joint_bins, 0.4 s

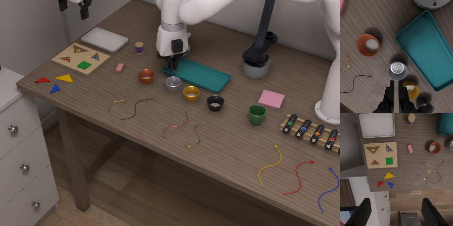R joints -69 -24 37 127 15 73 140, 402 -499 278, 0 0 -100, 0 100 0, 89. L joints 52 26 19 104 -11 51 -50, 266 -194 110, 0 -1 -100, -82 58 0, 8. Camera 1395 598 1110, -61 -43 -67, -58 82 0

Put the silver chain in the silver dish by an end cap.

128 128 128 128 128 128 128 255 126 117 132 117 133 150 125 151
